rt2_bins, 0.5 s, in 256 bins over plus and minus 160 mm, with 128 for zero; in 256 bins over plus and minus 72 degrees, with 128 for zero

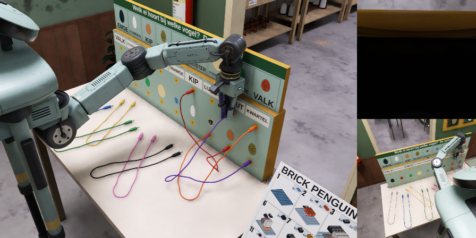R 718 -312 226, 2 0 -100, 1 -100 0, 11. Base. Camera -58 -990 922, 52 63 -58, 77 -64 0

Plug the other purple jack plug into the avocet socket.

0 120 127 128 129 130 128 199 128 128 128
